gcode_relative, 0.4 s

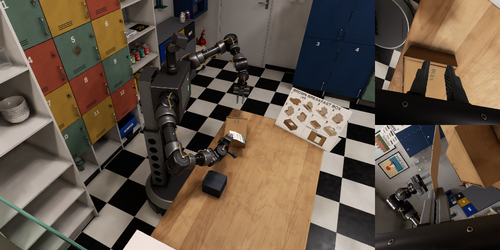R 462 -182 175, 27 95 -15, -29 -7 -95, 0. L 494 195 182, 0 -13 -99, 100 0 0, 26. Base. Camera 490 -1438 1305, -18 75 -64, 98 21 -3

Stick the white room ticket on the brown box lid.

T1 G91 G1 X0.9 Y83.5 Z5.9 A-0.8 B3.5 C-5.7 S0.3
